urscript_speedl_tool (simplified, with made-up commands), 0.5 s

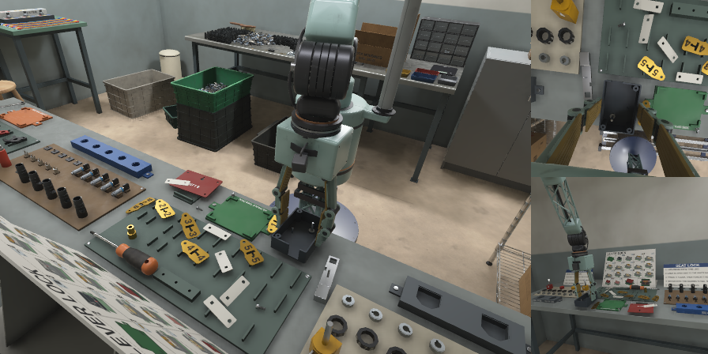R 102 485 532, 0 100 0, -84 0 54, 83. Base. Camera 1386, 3 56 83, 100 -5 0

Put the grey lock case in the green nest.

speedl(in_tool([0.008, 0.108, -0.027, -0.01, 0.00, 1.05]), a=5)
rq_move(149)
set_base([0.000, 0.000, 0.000])
